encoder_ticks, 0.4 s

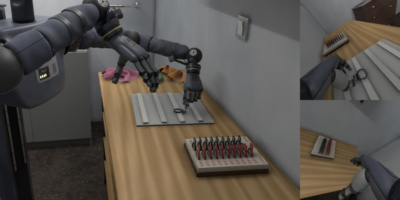R joints 107 40 -76 116 -104 97 -107, 495 -119 314, 0 0 -100, 100 0 0, 96, tips 15 -12 123, 21 106 124, 4 106 125, -13 107 122, -28 104 102. L joints 68 62 -74 68 122 -74 -67, 540 383 52, -14 -10 -99, -41 91 -3, 16, tips 15 -25 124, 15 -69 125, 6 -44 74, -10 -40 66, -21 -39 59. Torso joints 638. Base. Camera 803 -914 627, -29 87 -39, 95 32 3
3260,2506,1178,3365,865,3148,829,96,15,-12,123,21,106,124,4,106,125,-13,107,122,-28,104,102,2821,2757,1207,2820,3434,1208,1290,16,15,-25,124,15,-69,125,6,-44,74,-10,-40,66,-21,-39,59,638,0,0,2048

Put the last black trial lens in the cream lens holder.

3260,2506,1178,3365,865,3148,829,96,15,-12,123,21,106,124,4,106,125,-13,107,122,-28,104,102,2820,2755,1206,2814,3433,1202,1288,16,15,-25,124,15,-69,125,6,-44,74,-10,-40,66,-22,-39,59,638,0,0,2048
